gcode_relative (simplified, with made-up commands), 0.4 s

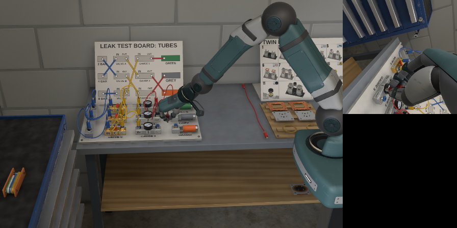R 544 -335 954, -1 -49 -87, 100 -1 0, 2, tips 15 39 124, 23 52 124, 6 60 125. Base. Camera 627 1034 1797, -6 -85 -52, -100 7 0

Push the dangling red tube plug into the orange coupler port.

G91 G1 X-28.6 Y-73.0 Z5.9 A2.3 B-1.1 C-10.0 S0.0
